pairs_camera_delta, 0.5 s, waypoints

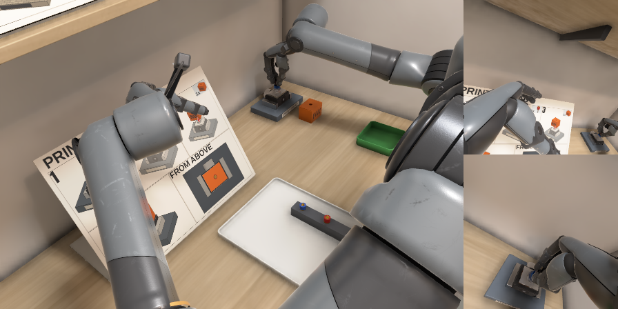R 134 -222 1190, 7 77 63, -65 -44 62, 3, tips 19 36 124, 24 56 125, 6 54 124, -13 41 64. L -105 -95 729, 43 -5 90, 86 30 -40, 96, tips 17 13 122, 29 -106 123, 6 -107 125, -18 -107 121. Base. Camera 684, -7 -78 -63

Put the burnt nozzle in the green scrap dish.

R: position x=+0 y=-3 z=-2 rotation rx=-0.6 ry=-6.4 rz=-5.3 grip=-3 thumb thumb_x=+0 thumb_y=+25 thumb_z=-11 index index_x=-1 index_y=-13 index_z=-6 middle middle_x=+0 middle_y=-10 middle_z=-6 ring ring_x=+0 ring_y=+0 ring_z=-4 | L: position x=+0 y=+0 z=+0 | base forward=+0 left=+0 turn_left=+0.0
